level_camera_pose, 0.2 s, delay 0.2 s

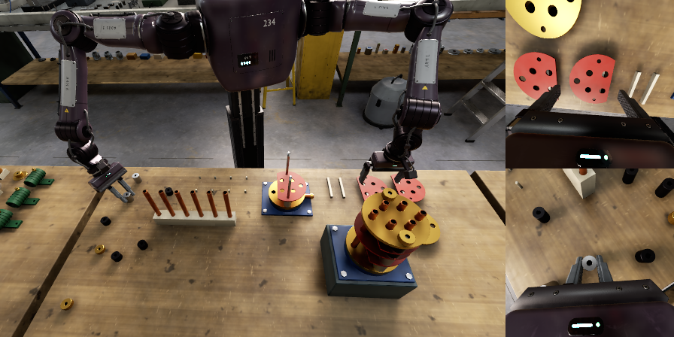R -489 711 516, 43 87 -26, -51 0 -86, 25. L 411 665 530, 0 100 7, -100 0 3, 110. Base. Camera 736, -3 75 67, 100 4 0
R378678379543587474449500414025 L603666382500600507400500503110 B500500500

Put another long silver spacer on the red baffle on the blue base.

R378676379543587474449500414000
